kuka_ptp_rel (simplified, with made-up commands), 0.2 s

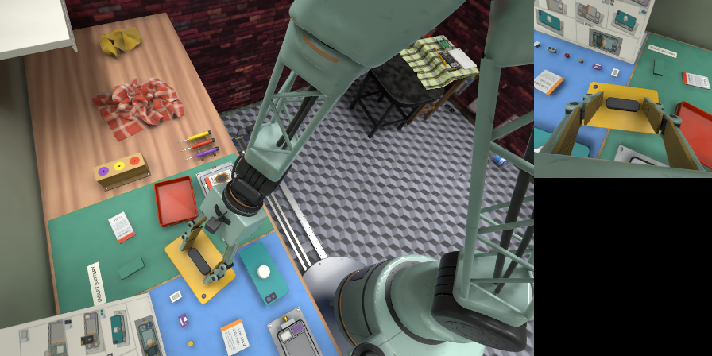R joints -36 30 140 -83 -34 -163, 377 483 37, -15 58 -80, 97 25 0, 98. Torso joints 19. Camera 221 424 750, 38 -27 -89, -44 -89 8

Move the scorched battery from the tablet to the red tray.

PTP_REL {A1 0.01, A2 -1.79, A3 -0.43, A4 -3.30, A5 0.22, A6 3.98}
